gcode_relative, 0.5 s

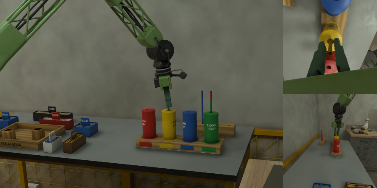R 913 33 179, 11 -4 -99, -37 -93 0, 20. Base. Camera 192 -1573 675, 34 91 -24, 93 -36 -5

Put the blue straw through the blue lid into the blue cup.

G91 G1 X2.5 Y1.0 Z39.8
